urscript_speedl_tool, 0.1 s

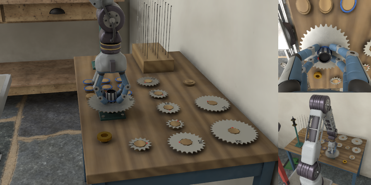R -80 457 946, -1 100 1, 98 1 19, 25, tips 19 -20 146, 18 20 146, -18 21 146, -18 -21 147. Base. Camera 519, 1 42 91, 100 -1 0

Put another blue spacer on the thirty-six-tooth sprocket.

speedl(in_tool([0.000, 0.000, 0.000, 0.00, 0.00, 0.00]), a=5)
rq_move(236)
set_thumb([0.000, 0.000, 0.000])
set_index([0.000, 0.013, 0.001])
set_middle([0.000, 0.000, 0.000])
set_ring([0.000, -0.017, 0.003])
set_base([0.000, 0.000, 0.00])
